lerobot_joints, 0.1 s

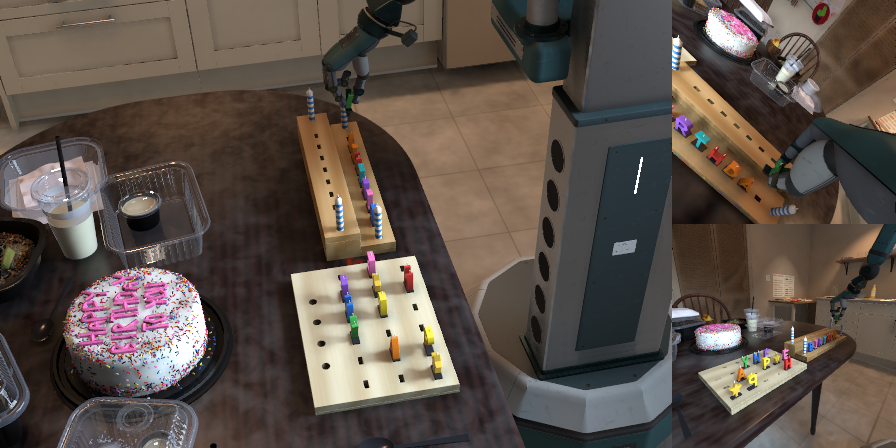R joints -89 33 125 -14 -1, 54 493 138, 1 -2 -100, 0 100 -2, 2, tips 15 34 125, 16 56 125, 6 44 72. Torso joints 664. Base. Camera -1369 710 1016, 77 -10 -63, -17 -98 -6
{"j1.pos": -89.1, "j2.pos": 32.6, "j3.pos": 125.1, "j4.pos": -13.7, "j5.pos": -1.3, "grip.pos": 2, "thumb_x.pos": 14.8, "thumb_y.pos": 33.5, "thumb_z.pos": 124.8, "index_x.pos": 16.0, "index_y.pos": 56.2, "index_z.pos": 125.4, "middle_x.pos": 6.2, "middle_y.pos": 44.0, "middle_z.pos": 72.2, "t1.pos": 663.5, "forward.pos": 0.0, "left.pos": 0.0, "turn_left.pos": 0.0}

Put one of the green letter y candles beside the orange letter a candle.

{"j1.pos": -89.2, "j2.pos": 32.5, "j3.pos": 125.1, "j4.pos": -13.6, "j5.pos": -1.2, "grip.pos": 0, "thumb_x.pos": 15.0, "thumb_y.pos": 35.3, "thumb_z.pos": 124.4, "index_x.pos": 15.9, "index_y.pos": 54.5, "index_z.pos": 124.9, "middle_x.pos": 6.2, "middle_y.pos": 44.0, "middle_z.pos": 72.5, "t1.pos": 663.5, "forward.pos": 19.8, "left.pos": 0.0, "turn_left.pos": 0.0}
